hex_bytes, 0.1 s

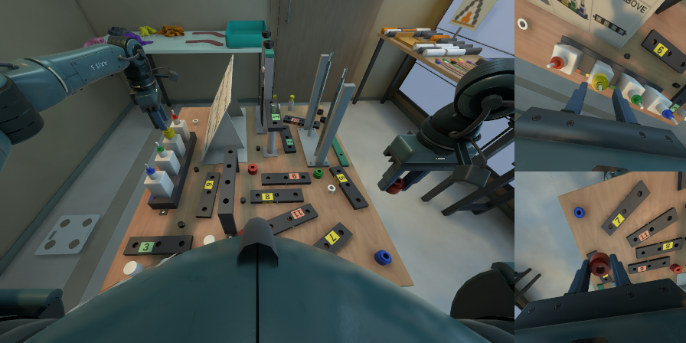R 300 317 229, 0 100 1, -100 0 -1, 35. L -322 357 522, 2 100 2, 26 2 -96, 46. Base. Head 0 50. Camera 547, 0 77 64, 100 0 0

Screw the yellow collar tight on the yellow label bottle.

800800800800800800FFF7FA8516E48087EA89F94C800800800800800
